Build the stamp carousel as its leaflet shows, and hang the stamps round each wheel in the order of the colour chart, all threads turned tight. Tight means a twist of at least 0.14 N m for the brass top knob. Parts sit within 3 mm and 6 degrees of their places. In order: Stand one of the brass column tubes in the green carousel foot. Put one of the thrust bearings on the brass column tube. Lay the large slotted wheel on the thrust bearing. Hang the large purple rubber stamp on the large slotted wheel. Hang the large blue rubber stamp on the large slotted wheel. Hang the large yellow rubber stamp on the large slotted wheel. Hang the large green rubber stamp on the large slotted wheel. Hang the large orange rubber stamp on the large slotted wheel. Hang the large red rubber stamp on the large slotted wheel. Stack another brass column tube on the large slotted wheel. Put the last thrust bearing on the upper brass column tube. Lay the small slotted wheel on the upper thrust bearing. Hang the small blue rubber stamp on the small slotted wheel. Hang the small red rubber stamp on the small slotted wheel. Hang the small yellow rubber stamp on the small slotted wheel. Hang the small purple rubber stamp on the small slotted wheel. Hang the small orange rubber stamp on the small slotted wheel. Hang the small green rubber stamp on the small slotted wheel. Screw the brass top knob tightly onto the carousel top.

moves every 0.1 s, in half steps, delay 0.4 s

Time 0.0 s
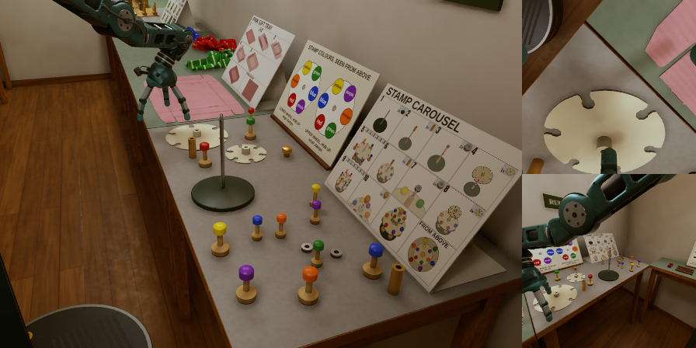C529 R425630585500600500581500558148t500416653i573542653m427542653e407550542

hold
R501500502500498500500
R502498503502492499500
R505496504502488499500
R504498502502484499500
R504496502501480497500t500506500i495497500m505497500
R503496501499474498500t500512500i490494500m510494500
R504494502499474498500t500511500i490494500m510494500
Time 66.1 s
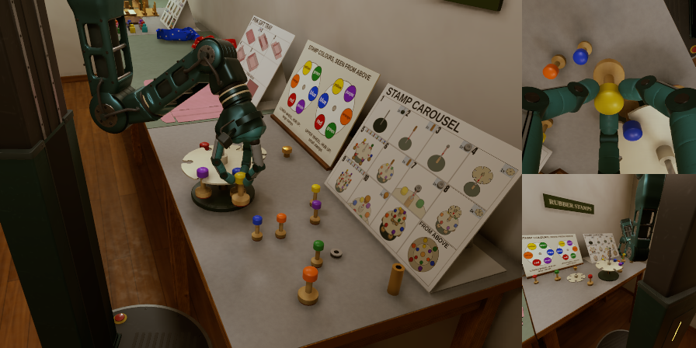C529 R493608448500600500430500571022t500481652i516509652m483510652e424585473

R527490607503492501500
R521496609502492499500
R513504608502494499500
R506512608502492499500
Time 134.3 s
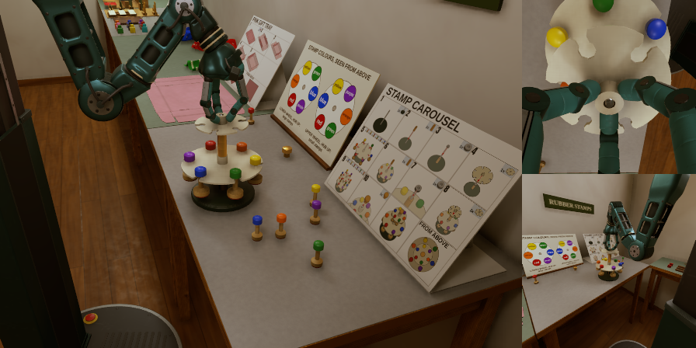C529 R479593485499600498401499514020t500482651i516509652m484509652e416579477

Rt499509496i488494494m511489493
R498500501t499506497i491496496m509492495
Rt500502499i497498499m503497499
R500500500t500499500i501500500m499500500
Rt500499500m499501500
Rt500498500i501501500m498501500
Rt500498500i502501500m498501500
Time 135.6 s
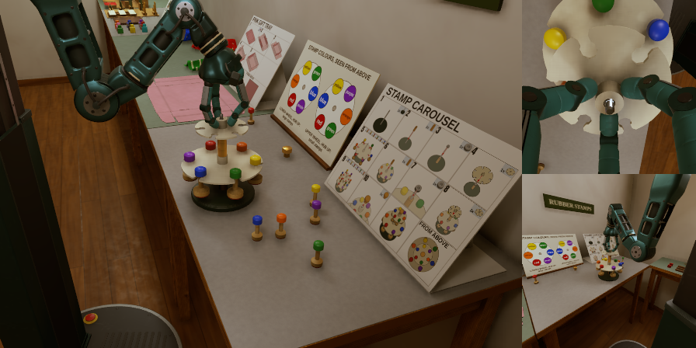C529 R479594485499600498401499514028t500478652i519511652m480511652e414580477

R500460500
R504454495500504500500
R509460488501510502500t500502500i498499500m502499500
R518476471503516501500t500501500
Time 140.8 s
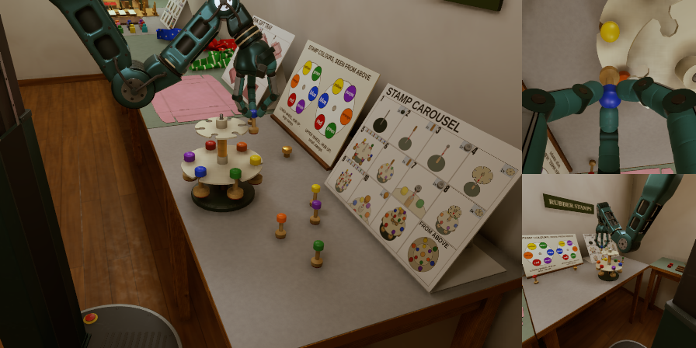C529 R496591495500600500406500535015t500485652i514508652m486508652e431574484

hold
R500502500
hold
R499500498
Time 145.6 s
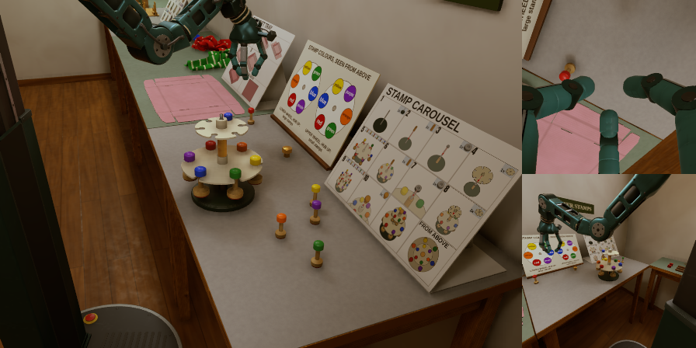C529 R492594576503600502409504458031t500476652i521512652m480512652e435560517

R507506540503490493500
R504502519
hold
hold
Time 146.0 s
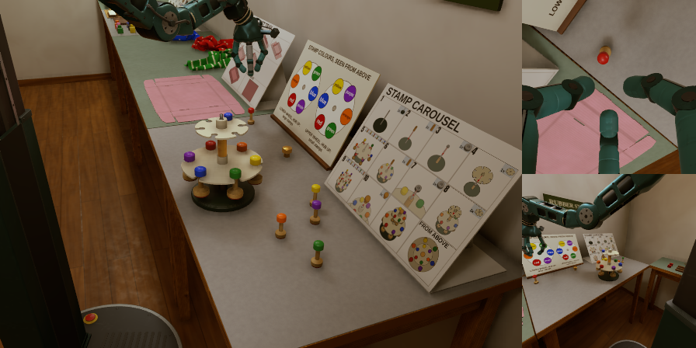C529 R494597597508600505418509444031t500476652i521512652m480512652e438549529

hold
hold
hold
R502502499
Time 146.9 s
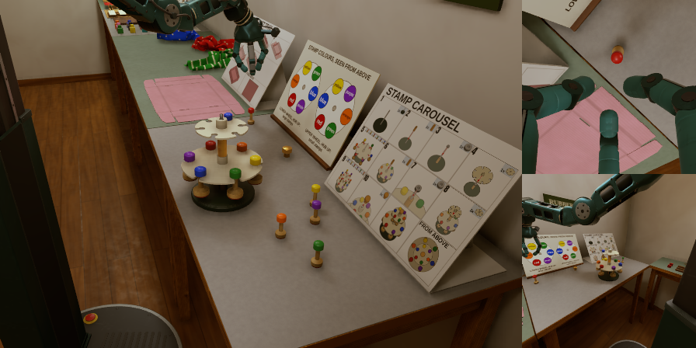C529 R495598600510599506420512442031t500476652i521512652m480512652e438545532

R500530500e500530500
R500546500e500542500
R500554500e500544500
R500548500e500542500
R500540500e500540500
R500538500e500540500
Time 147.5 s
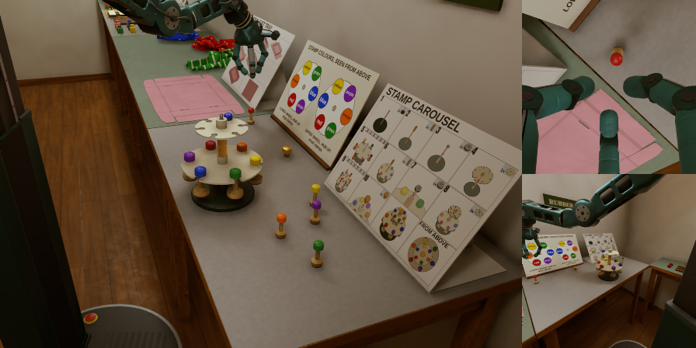C529 R495601600510599506419512442031t500476652i521512652m480512652e438548532

R500540500e500542500
R500544500e500544500
R500542500e500544500
R500532500e500542500
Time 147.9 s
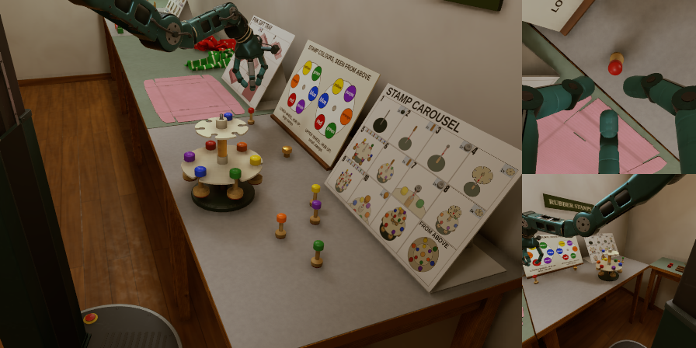C529 R495611600510599506419512442031t500476652i521512652m480512652e438557532

R500516500e500530500
hold
hold
hold
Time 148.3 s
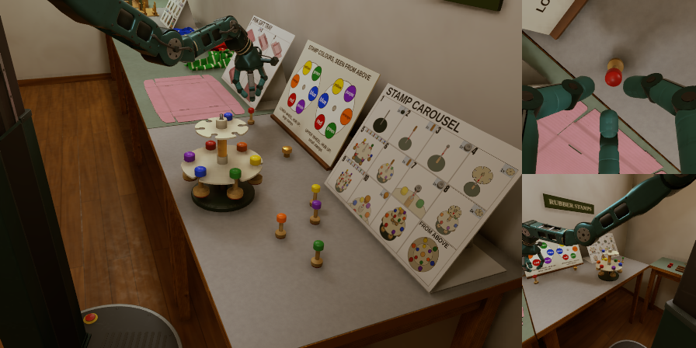C529 R495620600510599506419512442031t500476652i521512652m480512652e438566532

hold
R499514498
R497526499
R497536499
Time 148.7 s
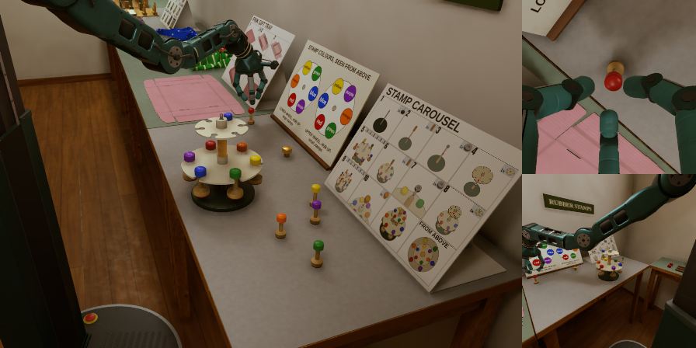C529 R495622601510599507419512442031t500476652i521512652m480512652e438570532

R500538500t500502500i498499500m501499500
R500530500t500505500i494496500m506497500
R500516500i496498500m505497500
R500508500t500505500i496498500
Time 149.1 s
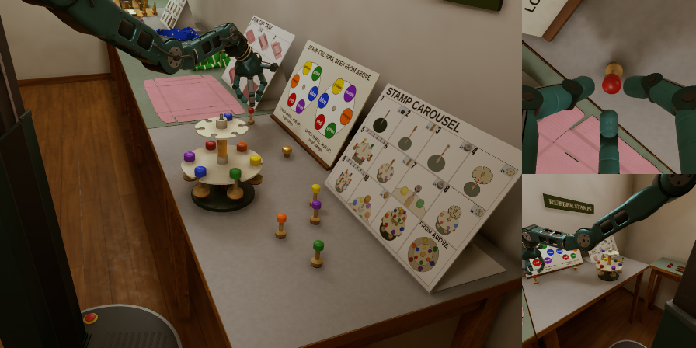C529 R495625600510599506419512442031t500476652i521512652m480512652e438570532

Rt500505500i496498500m503498500
Rt500501500i499500500m500500501
Rt500503498i496498498m504498498
Rt500506496i492495495m509495495
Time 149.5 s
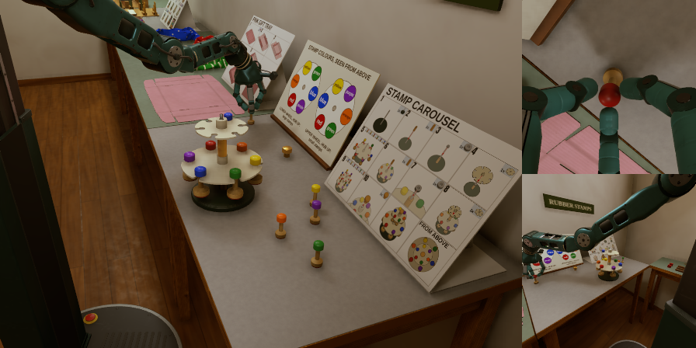C529 R495631600510599506419511442022t500480652i517510652m484509652e438570532

Rt500508496i490494494m511494494
hold
R498498501t500506498
Ri491495496
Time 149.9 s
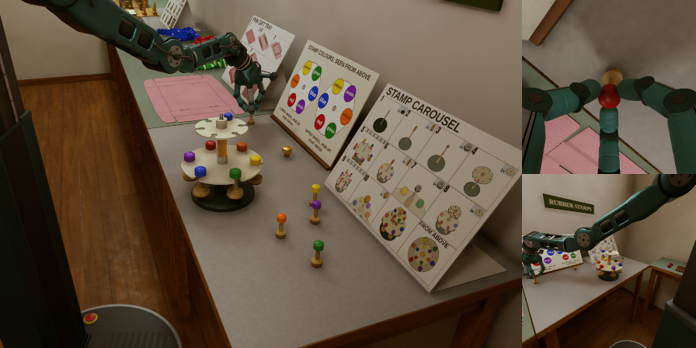C529 R495631600510599506419512442019t500482653i515509653m485509653e438570532

hold
Rt500506497
hold
R502496499
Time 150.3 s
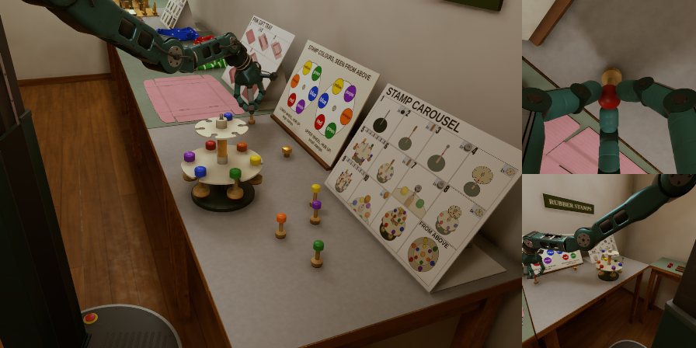C529 R494631601510599506419512442016t500484651i514508651m486508651e438570532

R502484499e502484499
R500470500e502466499
R500456500e500458500
R499448498e499462498
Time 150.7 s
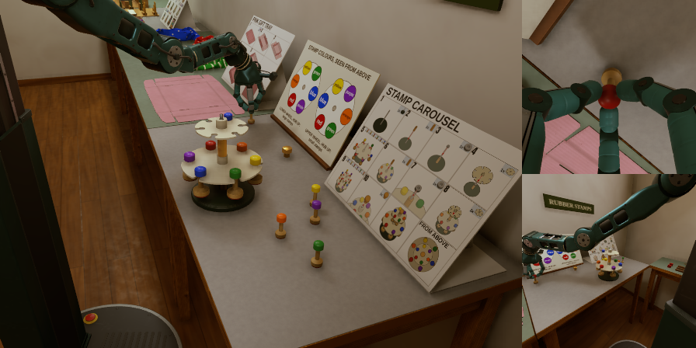C529 R494631601510599506419512442016t500484651i514508652m486508651e438570532

R499452498e499462498
R499458498e500460500
R500462500e500458500
R500460500e500458500
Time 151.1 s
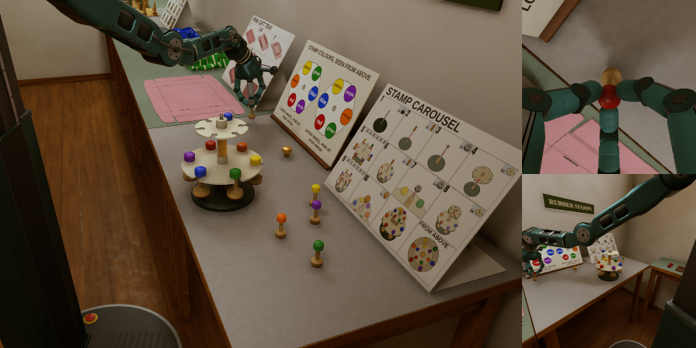C529 R495625601510599506419512442016t500484651i514508652m486508651e438564532

R500458500e500458500
R500458500e500458500
R500466500e500458500
R500480500e501464502
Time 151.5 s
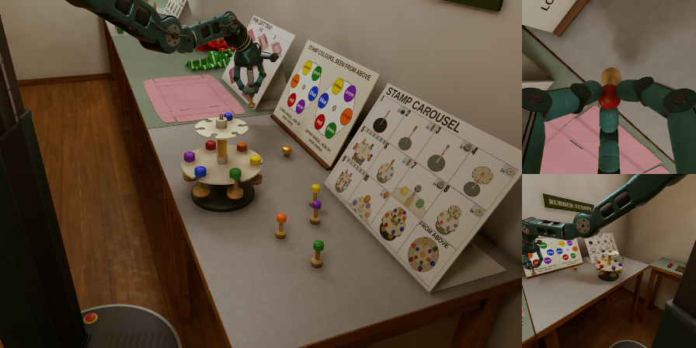C529 R494615601510599506419512442016t500484651i514508652m486508651e438556532

hold
hold
hold
hold
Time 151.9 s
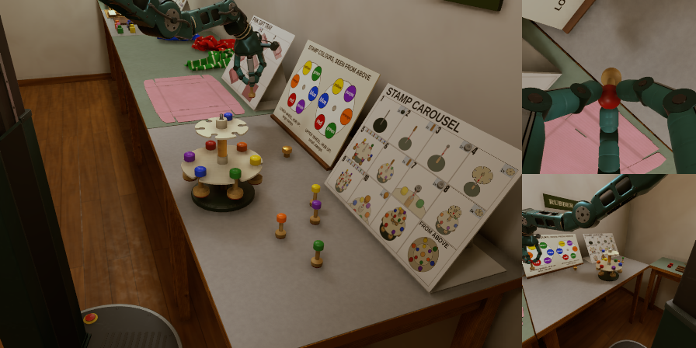C529 R494608601510599506420512442016t500484651i514508652m486508651e438546532

hold
R494496482497504507500
R490492459494510510500
R484490435491516512500
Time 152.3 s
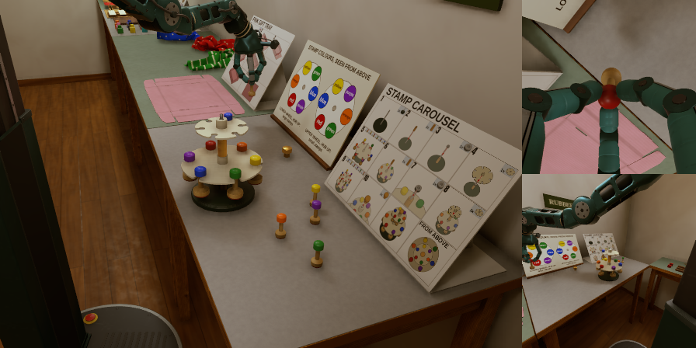C529 R494606601510599506419512442016t500484651i514508652m486508651e438544532

R479488417491520512500
R474486406494522510500
R472486398497524507500
R469486397498526504500
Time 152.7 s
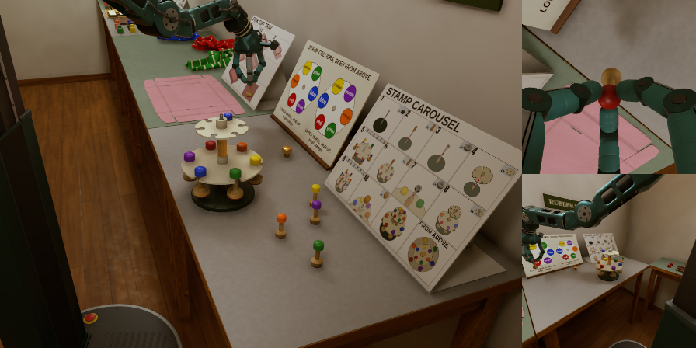C529 R493605595505600503416506446016t500484651i514508652m486508651e438547530

R471488396498526501500
R472488398498526501500
R472486398498524501500
R472486398497526499500
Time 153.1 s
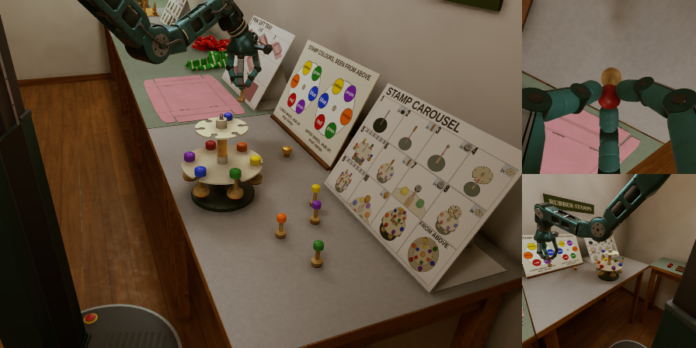C529 R487603575499600500408500460016t500484651i514508652m486508651e433560519

R472486398498526501500
R473486395498526501500
R473486395498526501500
R472488398498526501500
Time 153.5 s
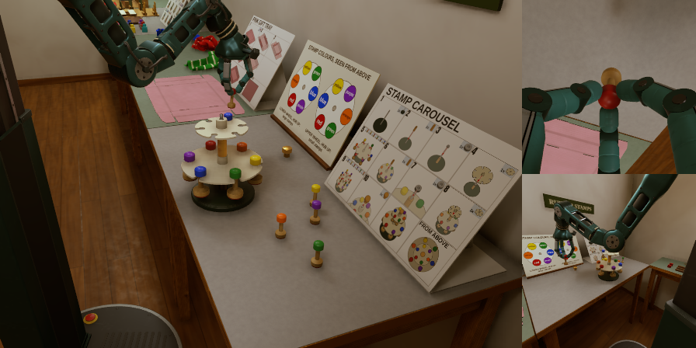C529 R481600553500600501403500478016t500484651i514508652m486508651e426570505

R472488398498524501500
R472486398497524499500
R473486400496526498500
R474488409496524493500
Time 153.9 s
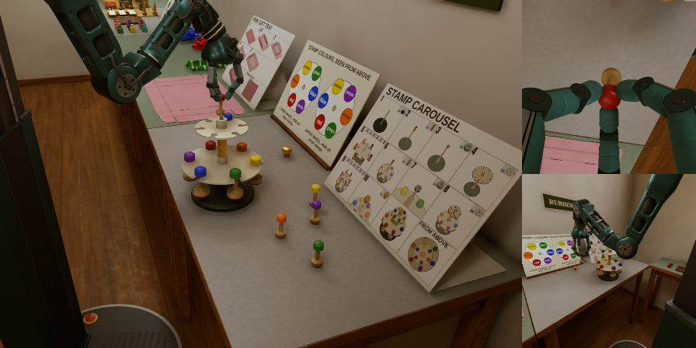C529 R474597531499600501400499497016t500484651i514508652m486508651e419576494

R479490422497520490500
R484494442497514490500
R489496462498508492500
R496498481497504495500
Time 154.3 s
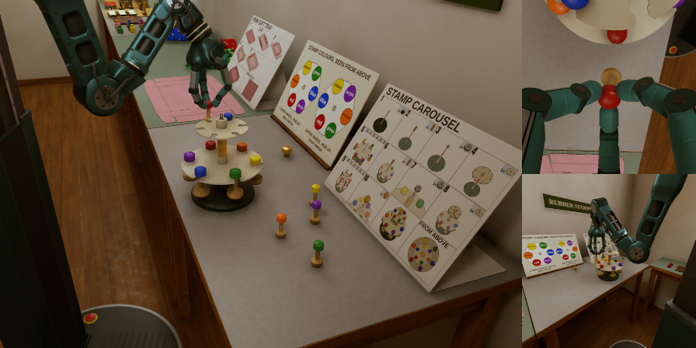C529 R469594513500600500401500513016t500484651i514508652m486508651e412579483

hold
hold
hold
hold
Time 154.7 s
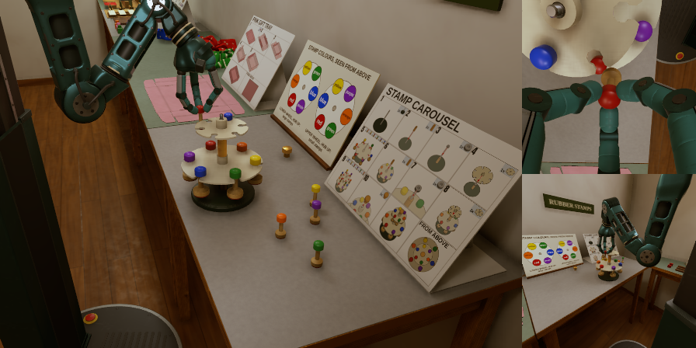C529 R465592499508600498403508524016t500484651i514508652m486508651e404581477

R509500492498500501500t500509496i486491492m514492492
R518500483t500510496i484490491m516491491
R521500481498500501500t500510495
R521502481
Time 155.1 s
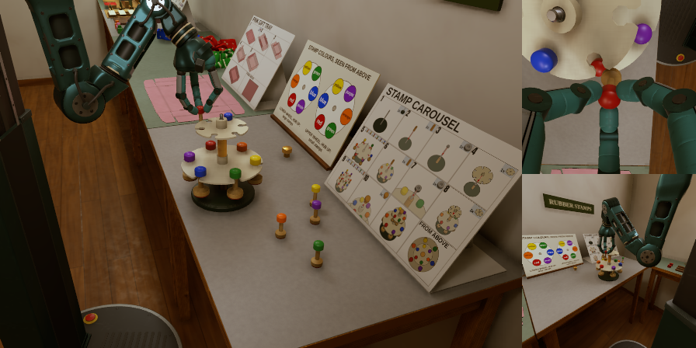C529 R465592499508600498403508524016t500484651i514508652m486508651e403581476

R519504482
R516506484
R508512490
R502520496
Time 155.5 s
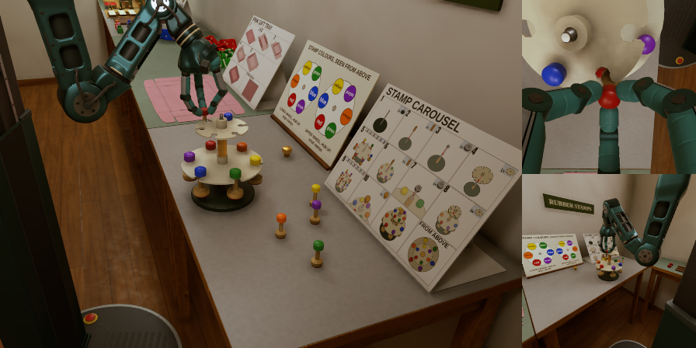C529 R469592496507600497403508524015t500484651i514508651m487508651e405581477

hold
R498506501
R500504500
hold
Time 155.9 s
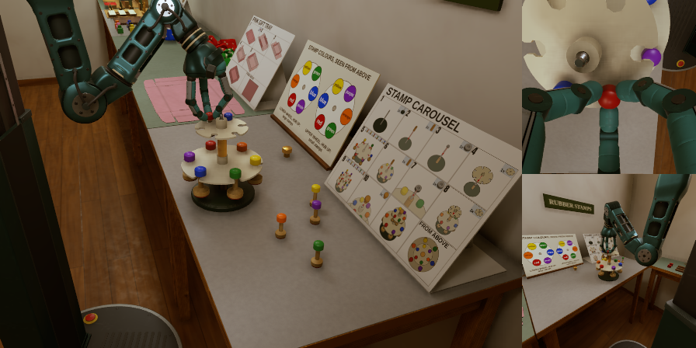C529 R471595493507600497403508524015t500484651i514508651m487508651e405580476

Rt500507497i488493493m512493493
Rt500502499i496497498m504498498
R502502499t500499500i501500500m499500500
Rt500499500
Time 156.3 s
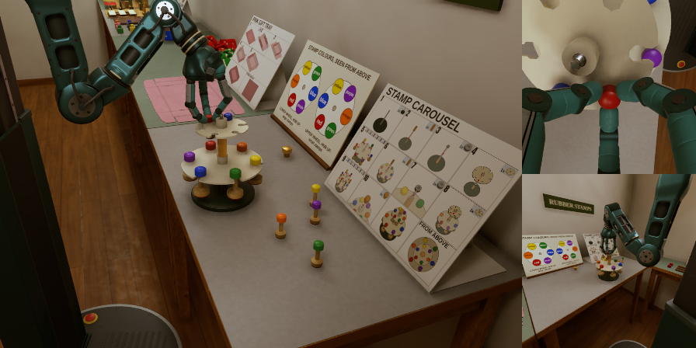C529 R471596493507600496403508524015t500484651i514508651m487508651e404581476

Rt500498500i501501500m499501500
Rt500498500i502501500m499501500
Rt500497500i503501500m498501500
Rt500499500
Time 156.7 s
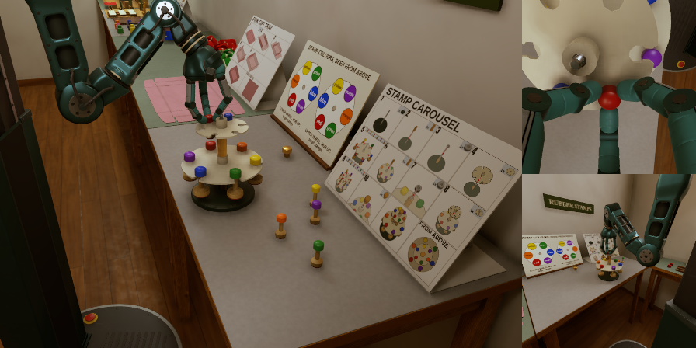C529 R471596493507600496403508524018t500483651i515509652m485509652e404581476

R500496500
R503480501501500502500i502501501m499501500
R510460501501502502500t500499500m498501500
R531456505500502504500t500497500i502501500m498501500
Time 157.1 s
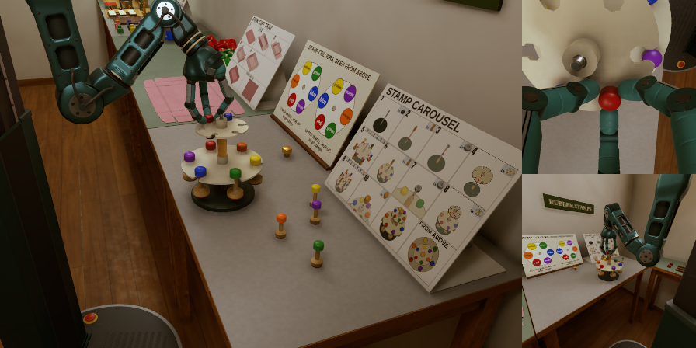C529 R471596493507600496403508524022t500480651i516509651m484509652e404581476

R555462507502502508500t500497501m498501501
R581482503502502508500t500497501i502501500m498501501
R596500497502502508500
R601522486
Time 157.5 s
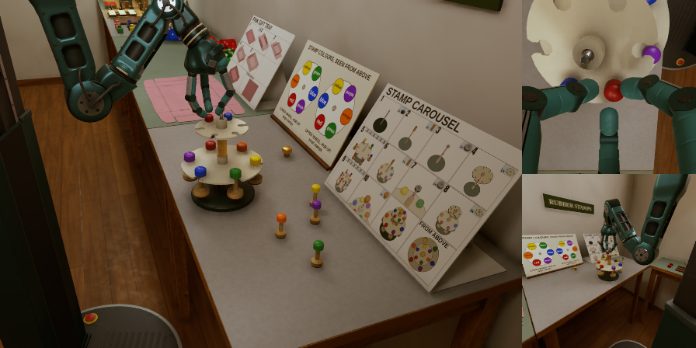C529 R473590493506600497403507525025t500480651i518511652m482510652e408580478

R600538476501500502500m499501500
R594550470503498501500t500499500
R588558468
R585566466
